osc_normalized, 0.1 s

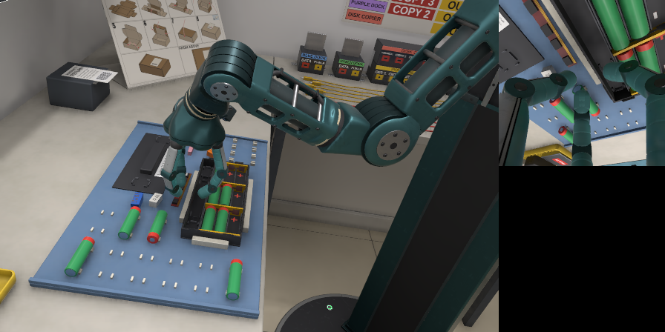R 461 -274 883, 12 -1 -99, 22 98 2, 27, tips 0 -16 152, 29 17 153, -13 8 153. Base. Camera 769 194 1296, -59 -60 -54, -77 62 14

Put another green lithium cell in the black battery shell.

[0.132, -0.015, 0.000, -0.005, 0.029, 0.006, 0.63, 0.000, 0.000, 0.000, 0.000, 0.000, 0.000, 0.000, 0.000, 0.000, 0.000, 0.000, 0.000]
